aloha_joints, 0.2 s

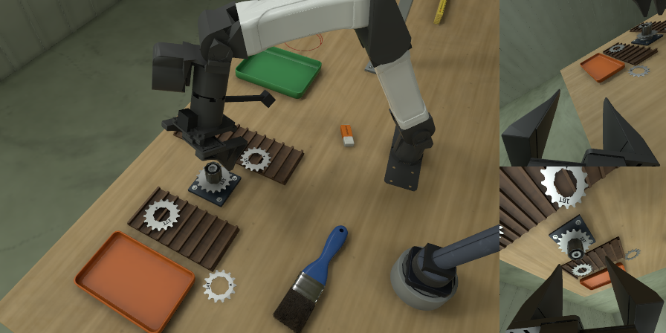R joints 30 31 69 66 75 -31, 420 -69 101, 7 33 -94, -89 44 9, 75. L joints -62 -13 160 22 15 67, 282 344 108, 88 -41 -26, -48 -69 -55, 75. Camera 188 340 665, 23 -57 -79, -93 -37 -1
[-1.081, -0.229, 2.793, 0.378, 0.265, 1.176, 1.00, 0.521, 0.538, 1.211, 1.157, 1.313, -0.545, 1.00]

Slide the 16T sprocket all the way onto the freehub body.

[-1.081, -0.229, 2.793, 0.378, 0.265, 1.176, 1.00, 0.525, 0.526, 1.224, 1.160, 1.368, -0.415, 1.00]
